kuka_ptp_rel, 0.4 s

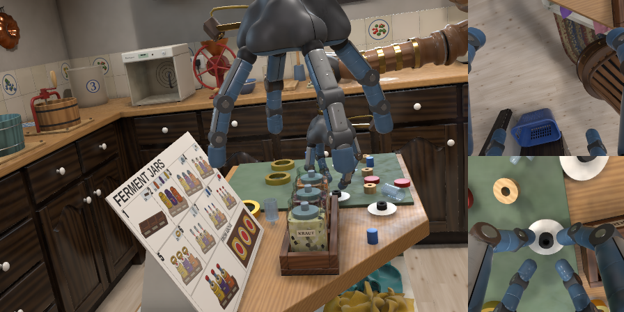R joints 8 -11 10 96 2 -85 -24, 428 -370 63, 0 0 -100, 99 10 0, 47, tips 0 -33 179, 33 0 179, 0 33 179, -33 0 179. L joints -12 27 10 89 -5 -116 90, 711 192 345, 0 0 -100, 0 -100 0, 195, tips 0 110 179, 110 0 179, 0 -110 179, -110 0 179. Torso joints 690. Base. Camera 912 736 491, -19 -94 -26, -96 24 -14

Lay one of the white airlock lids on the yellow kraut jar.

R: PTP_REL {A1 -0.04, A2 0.18, A3 -0.03, A4 -1.89, A5 0.02, A6 1.61, A7 -0.02}
R: GRIP(41.3)
R: SET_thumb({thumb_x 0.0, thumb_y 3.4, thumb_z 0.0})
R: SET_index({index_x -2.4, index_y 0.2, index_z 0.0})
R: SET_middle({middle_x -0.1, middle_y -3.2, middle_z 0.2})
R: SET_ring({ring_x 3.3, ring_y 0.0, ring_z 0.0})
